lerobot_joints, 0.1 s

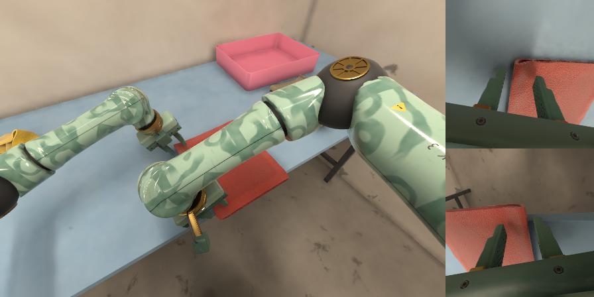R joints 105 -9 -113 104 119 -109 117, 363 17 32, 21 -34 -92, -48 78 -40, 39. L joints 67 37 -60 94 95 -91 -75, 570 147 29, 19 -32 -93, 48 -79 38, 39. Torso joints 255. Base. Head 0 50. Camera 179 0 485, 64 0 -77, 0 -100 0
{"right_j1.pos": 104.8, "right_j2.pos": -9.3, "right_j3.pos": -113.0, "right_j4.pos": 103.9, "right_j5.pos": 119.2, "right_j6.pos": -109.2, "right_j7.pos": 117.5, "right_grip.pos": 36, "left_j1.pos": 66.8, "left_j2.pos": 37.0, "left_j3.pos": -60.4, "left_j4.pos": 93.5, "left_j5.pos": 94.8, "left_j6.pos": -90.9, "left_j7.pos": -74.8, "left_grip.pos": 36, "t1.pos": 255.0, "forward.pos": 0.0, "left.pos": 0.0, "turn_left.pos": 0.0, "pan.pos": -0.1, "tilt.pos": 50.0}

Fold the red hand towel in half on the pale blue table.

{"right_j1.pos": 102.7, "right_j2.pos": -4.9, "right_j3.pos": -110.2, "right_j4.pos": 106.1, "right_j5.pos": 116.1, "right_j6.pos": -106.4, "right_j7.pos": 114.5, "right_grip.pos": 48, "left_j1.pos": 70.2, "left_j2.pos": 35.2, "left_j3.pos": -63.3, "left_j4.pos": 91.3, "left_j5.pos": 97.8, "left_j6.pos": -97.1, "left_j7.pos": -70.9, "left_grip.pos": 48, "t1.pos": 255.0, "forward.pos": 0.0, "left.pos": 0.0, "turn_left.pos": 0.0, "pan.pos": -0.1, "tilt.pos": 49.9}
